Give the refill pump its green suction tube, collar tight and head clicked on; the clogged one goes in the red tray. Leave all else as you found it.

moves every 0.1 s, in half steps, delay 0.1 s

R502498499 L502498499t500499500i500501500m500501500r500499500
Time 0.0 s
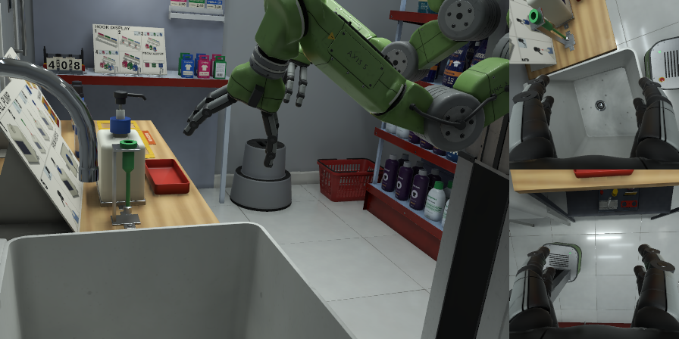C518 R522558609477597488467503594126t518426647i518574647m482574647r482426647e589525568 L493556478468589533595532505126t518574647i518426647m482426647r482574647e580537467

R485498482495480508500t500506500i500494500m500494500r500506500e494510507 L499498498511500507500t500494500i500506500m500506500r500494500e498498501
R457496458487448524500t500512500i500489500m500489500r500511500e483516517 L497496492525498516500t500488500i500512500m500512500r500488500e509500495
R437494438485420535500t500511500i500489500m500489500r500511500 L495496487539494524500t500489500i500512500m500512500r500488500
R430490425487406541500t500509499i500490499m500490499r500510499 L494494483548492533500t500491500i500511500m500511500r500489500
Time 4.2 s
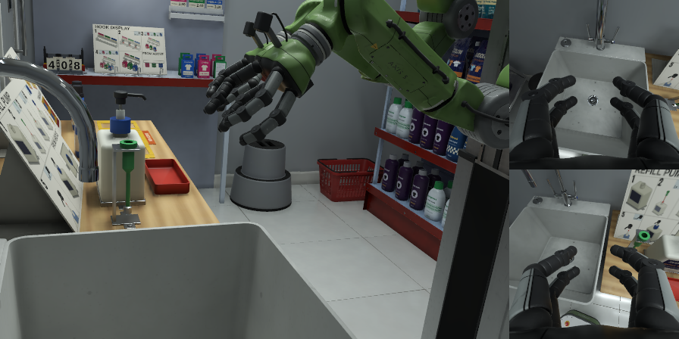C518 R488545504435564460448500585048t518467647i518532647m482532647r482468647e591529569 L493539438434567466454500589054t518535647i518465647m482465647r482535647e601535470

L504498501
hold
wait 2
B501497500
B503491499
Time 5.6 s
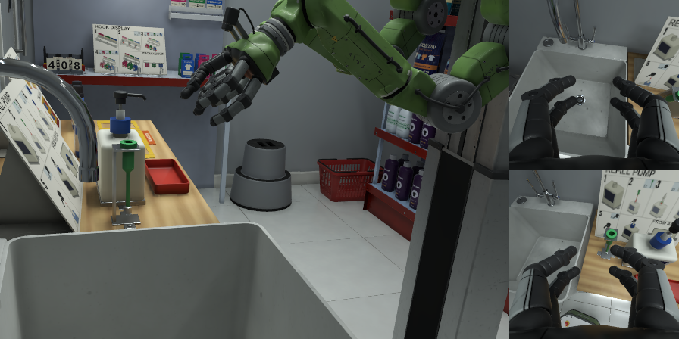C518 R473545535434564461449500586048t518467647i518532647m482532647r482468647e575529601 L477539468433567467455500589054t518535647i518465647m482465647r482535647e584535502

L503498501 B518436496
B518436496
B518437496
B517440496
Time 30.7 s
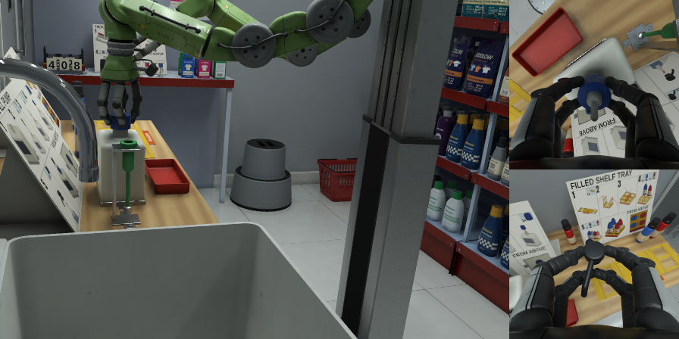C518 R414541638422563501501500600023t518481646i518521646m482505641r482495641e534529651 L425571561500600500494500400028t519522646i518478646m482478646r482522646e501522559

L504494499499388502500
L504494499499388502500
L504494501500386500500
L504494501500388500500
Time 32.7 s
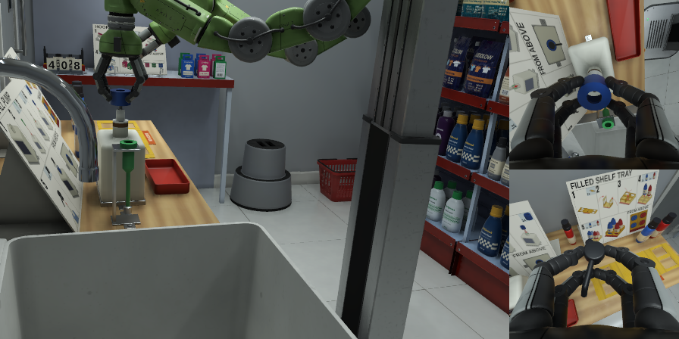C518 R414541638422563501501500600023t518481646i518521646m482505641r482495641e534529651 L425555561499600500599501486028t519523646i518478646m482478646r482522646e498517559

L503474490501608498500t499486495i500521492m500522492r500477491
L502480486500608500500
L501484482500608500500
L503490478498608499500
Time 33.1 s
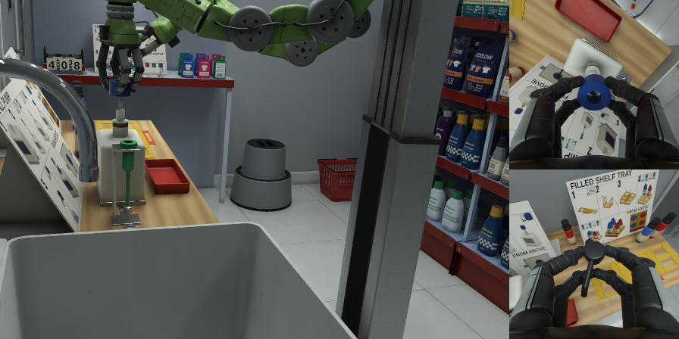C518 R414541638422563501501500600023t518481646i518521646m482505641r482495641e534529651 L424550558500600500559500419028t519522645i518478646m482478646r482522646e498511557

L501492475498608499500
L502496473500608500500
L502500473500608500500
L502504473500608500500
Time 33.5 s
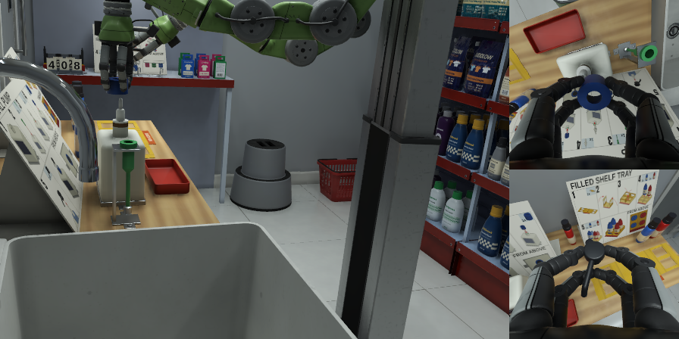C518 R414541638422563501501500600023t518481646i518521646m482505641r482495641e534529651 L424549553500600500483500401028t519522645i518478646m482478646r482522646e499507555

Re496502499 L501510475500608500500e503478489
L502518480500608500500
L502532488499606502500
L502546492499600502500
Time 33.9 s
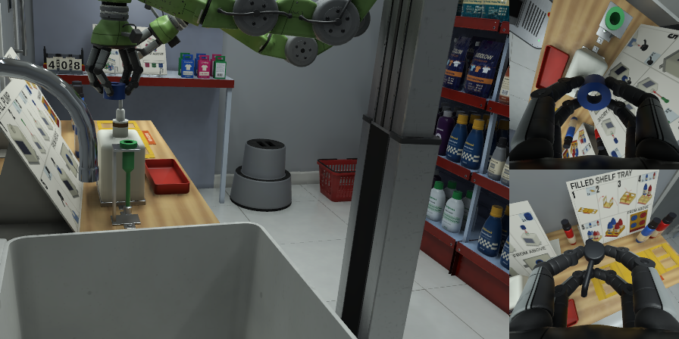C518 R414541638422563501501500600023t518481646i518521646m482505641r482495641e534530651 L424552548500600500418500443028t519522645i518478646m482478646r482522646e500504553

L503550497500592500500
L502548499500578500500
L502550499499548502500
L502550499499520502500
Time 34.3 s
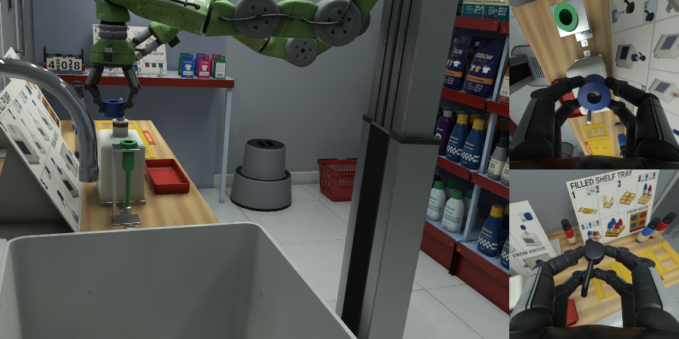C518 R414541638422563501501500600023t518481646i518521646m482505641r482495641e534530651 L424563548501600500400501502028t519522645i518478646m482478646r482522646e501507553

L504548501t500489496i500517494m500518494r500481493
L504544501t500487495i500519493m500520493r500479492
L502534501t500489496i500517494m500518494r500481493
L502522499t500493498i500511497m500511497r500488497
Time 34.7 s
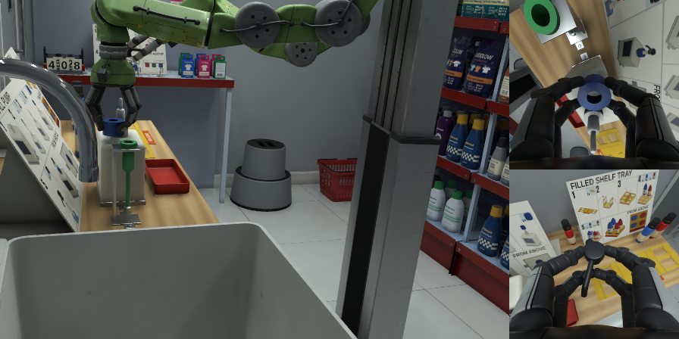C518 R414541638422563501501500600023t518481646i518521646m482505641r482495641e534530651 L424574548500600500400500506028t519522645i518478646m482478646r482522646e501512553

L502510499t500498499i500504499m500504499r500496499
Lt500501500i500499500m500499500r500501500
Lt500501500i500499500m500499500r500501500
Lt500501500i500498500m500498500r500501500
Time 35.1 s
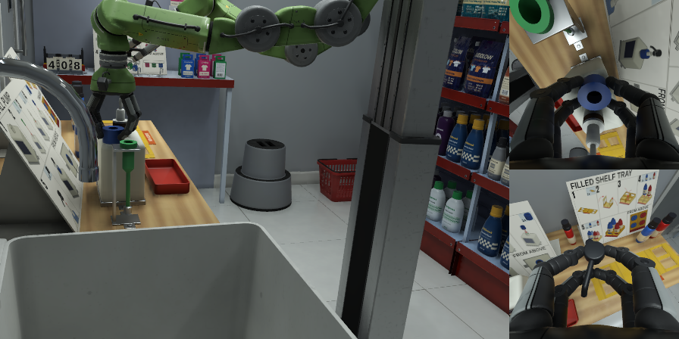C518 R414541638422563501501500600023t518481646i518521646m482505641r482495641e534530651 L424576548500600500400500506033t519524646i518476646m482476646r482525646e501512553

Lt500502500i500498500m500498500r500502500
Lt500506500i500494500m500494500r500506500
Lt499506500m500494500r500506500
Lt499504501
Li500498500
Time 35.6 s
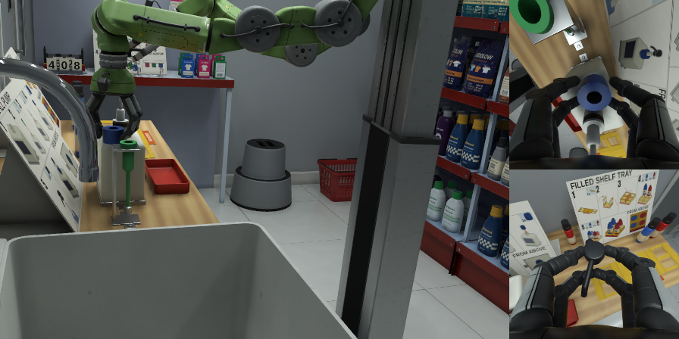C518 R414541638422563501501500600023t518481646i518521646m482505641r482495641e534530651 L424576548500600500400500506044t518531646i518470646m482470646r482531647e501512553

hold
hold
L502476501
L502450501
L502424501500502500500
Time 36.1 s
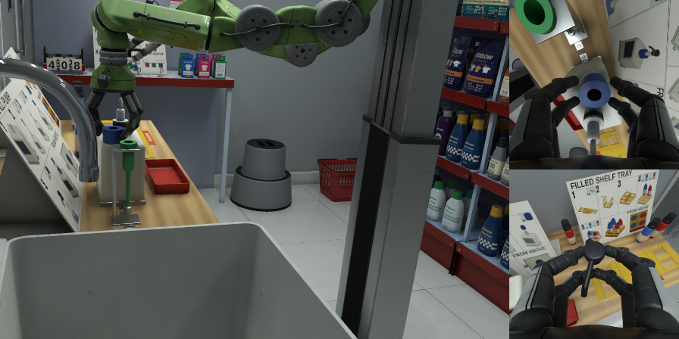C518 R414541638422563501501500600023t518481646i518521646m482505641r482495641e534530651 L424571548500600500400500506045t518531647i518470646m482469646r482531647e501511553

L506410502498504501500t500497500i500502500m500503500r500497500
L512416510489512507500t500495500i500504500m500505500r500495500
L517434520478524512500t500495500
L526458533468538517500t500499500i500501500m500501500r500498500
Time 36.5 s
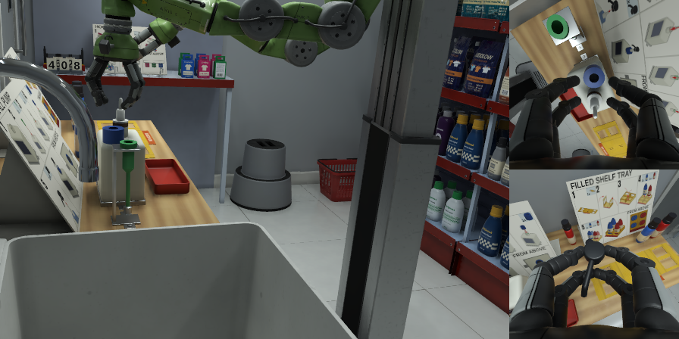C518 R414541638422563501501500600023t518481646i518521646m482505641r482495641e534530651 L425555549494600492401495516038t518526647i518473646m482473646r482527647e505507556

L530472540458548523500t500495499i500507499m500507499r500493499
L533486543453552523500t500499500i500501500m500501500r500498500
L535492544453554525500t500497499i500503499m500503499r500497499
L533498541452554527500t500501501i500499501m500498501r500502501
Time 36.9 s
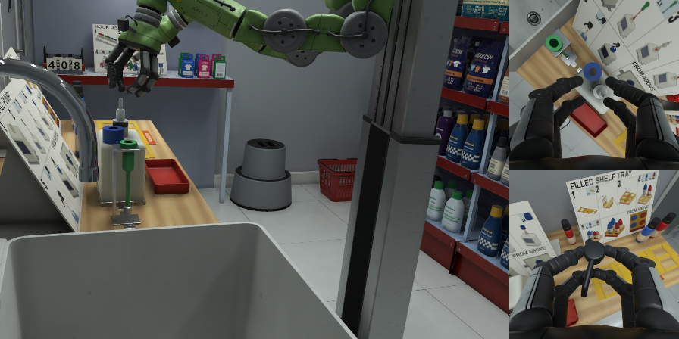C518 R414541638422563501501500600023t518481646i518521646m482505641r482495641e534530651 L431550557470590468415490552032t518524646i518476646m482476646r482523646e523516564

L528502538454554528500
L520508531456550527500
L510514522461544526500t500501500
L493528510470532524500
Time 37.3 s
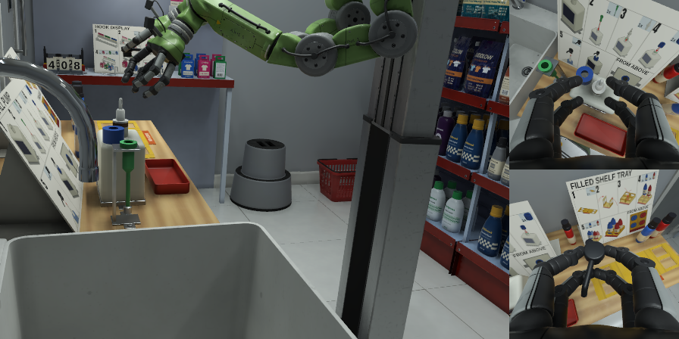C518 R414541638422563501501500600023t518481646i518521646m482505641r482495641e533530651 L434551564441569459441497581034t518525647i518475647m482475647r482525647e542527565

L476540497479522521500
L466546488487514515500
L463546483495508509500t500496500i500503500m500504500r500496500
L467540484498504506500t500494500i500505500m500506500r500494500
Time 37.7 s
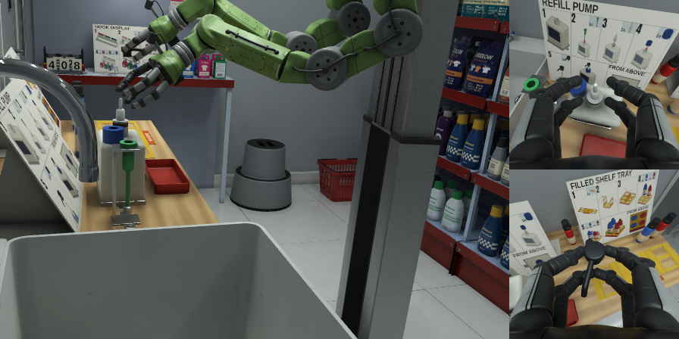C518 R414541638422563501501500600023t518481646i518521646m482505641r482495641e533530651 L427560562430558460450500587033t518525647i518475647m482475647r482525647e544533564

L475528486t500494500i500505500m500506500r500494500
L488516492t500494500i500505500m500506500r500494500
Li500505500m500505500
Lt500496498i500506498m500506498r500493498
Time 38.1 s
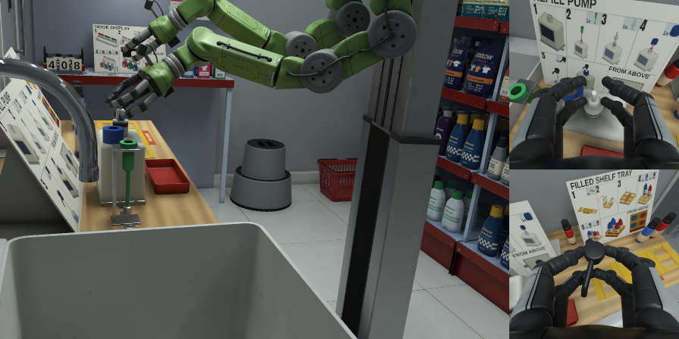C518 R414541638422563501501500600023t518481646i518521646m482505641r482495641e533530651 L423564560429557460451500587019t518517647i518482647m482483647r482518647e542534563

Lt500499500i500502500m500502500r500498500
Li500501500
L502496499t500499501i500501501r500499500
L502482501t500498499i500503499m500505498r500495498
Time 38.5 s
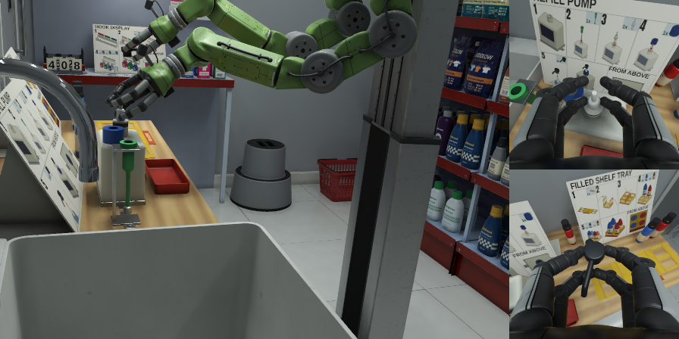C518 R414541638422563501501500600023t518481646i518521646m482505641r482495641e533530651 L423564560428557460451500587015t518515647i518484646m482483647r482517647e542534563

L502464501t500497498i500504498m500507497r500493497
L502448501t500498499
L502440499r500494498
L504444493i500501500
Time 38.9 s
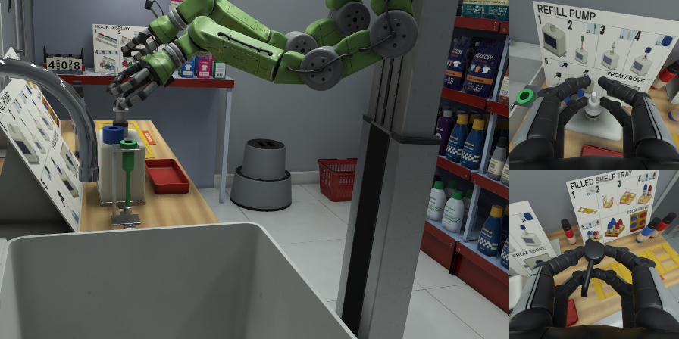C518 R414541638422563501501500600023t518481646i518521646m482505641r482495641e533530651 L423554560428557460451500587009t518513645i518488645m482484647r482516647e541531564

L507452483
L516468461500498500500
L524484436
L530496415500498500500
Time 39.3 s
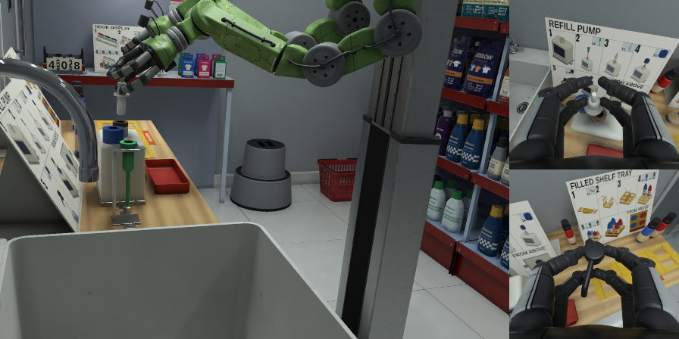C518 R414541638422563501501500600023t518481646i518521646m482505641r482495641e533530651 L426547552429557460451500587008t518513646i518488645m482484647r482516647e544530561

L533498404500496500500
L537502400
L534502402
L530502415500496500500
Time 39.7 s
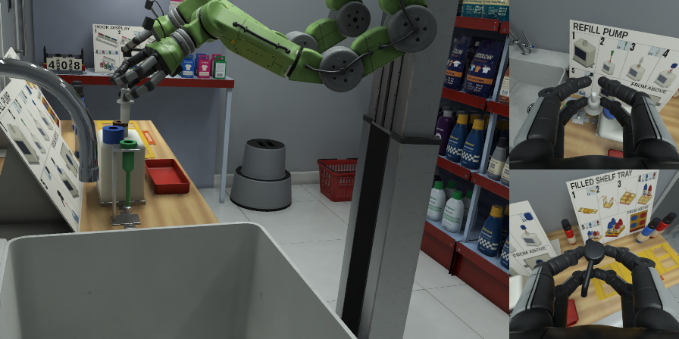C518 R414541638422563501501500600023t518481646i518521646m482505641r482495641e533530651 L433548531429557459450500586008t518512646i518488645m482484647r482516647e552531557

L524506436
L515514463
L508520486
L503512497
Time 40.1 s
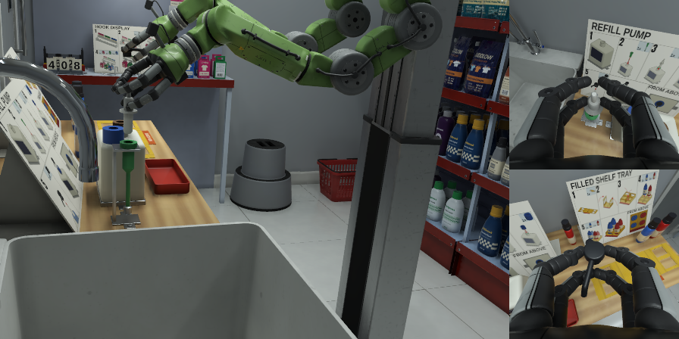C518 R414541638422563501501500600023t518481646i518521646m482505641r482495641e533530651 L436550522430558458448500586008t518512646i518488645m482484647r482516647e555532556

L502504501
hold
hold
L504510499
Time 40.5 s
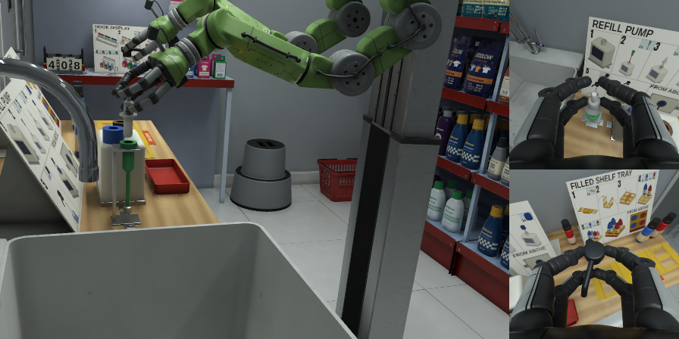C518 R414541638422563501501500600023t518481646i518521646m482505641r482495641e533530651 L436551522430558458448500586008t518512646i518488645m482484647r482516647e555532556

L504522499
L504534499
L502540501
L502544501
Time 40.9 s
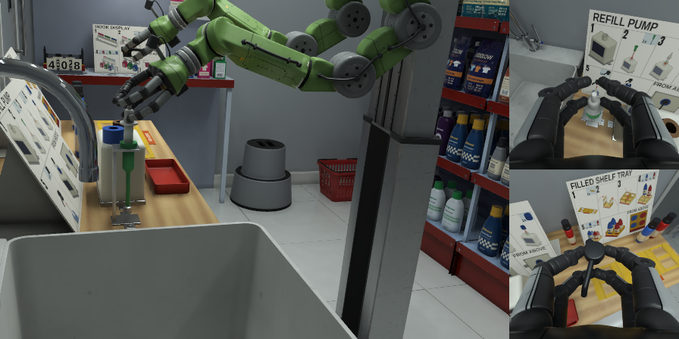C518 R414541638422563501501500600023t518481646i518520646m482505641r482495641e533530651 L436558522430558458448500585008t518512646i518488645m482484647r482516647e556534556

Rt500534482i500450463 L500540500
L502532501
L502522501m500505498
L502510501t500505500i500495501m500501499r500499499
